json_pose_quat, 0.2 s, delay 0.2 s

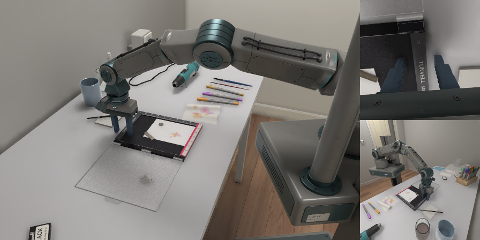R 340 627 780, 0 -2 -100, 44 90 -1, 41. Camera -556 511 1428, 82 -7 -57, -9 -100 0
{"arm": {"position": [0.340, 0.627, 0.780], "rotation": [0.004, 0.226, 0.974, -0.008], "gripper": 0.041}}

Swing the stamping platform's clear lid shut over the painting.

{"arm": {"rotation": [0.004, 0.226, 0.974, -0.007], "gripper": 0.010}}
